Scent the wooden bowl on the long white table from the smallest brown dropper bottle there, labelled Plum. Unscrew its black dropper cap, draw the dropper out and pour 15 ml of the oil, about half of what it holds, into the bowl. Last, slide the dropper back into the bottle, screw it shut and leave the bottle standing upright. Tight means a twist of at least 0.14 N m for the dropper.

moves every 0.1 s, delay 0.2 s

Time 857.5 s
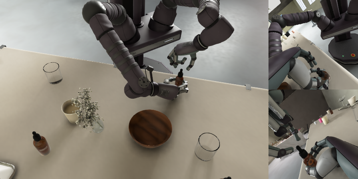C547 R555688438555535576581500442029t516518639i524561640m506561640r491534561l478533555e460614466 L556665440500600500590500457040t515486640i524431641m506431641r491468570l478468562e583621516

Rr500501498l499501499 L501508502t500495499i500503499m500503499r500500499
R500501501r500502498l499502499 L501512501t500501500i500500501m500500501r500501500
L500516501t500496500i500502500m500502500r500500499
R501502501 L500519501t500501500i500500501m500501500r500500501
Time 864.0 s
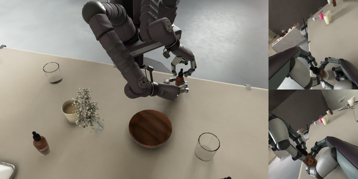C547 R555688438555535575581499441028t515519639i524562640m507562641r491537557l477536552e460614465 L556676440500600500400500501033t517482640i524434640m506435640r491466562l477467556e526600533

Lr500501505
L501499501500503500500i500501500
L501499501500510500500l500500501
L501499501500523500500
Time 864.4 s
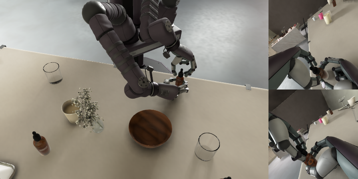C547 R555688438555535575581499441028t515519639i524562640m507562641r491537557l477536552e460614465 L556676440500600500400500501033t516482640i524434640m506434640r491468569l478468562e526600533

L501499501499540500500e513469527
L500499501499555500500
L500499502500564500500
L499500502500568500500
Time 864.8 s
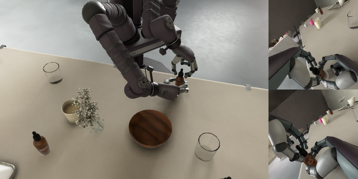C547 R555688438555535575581499441028t515519639i524562640m507562641r491537557l477536552e460614465 L556676439500600500403500524033t516482640i523435640m506434640r491468570l478468562e527595537

L499500502500568501500
L499500502499565501500
L500498501499558501500
L501497501499550501500
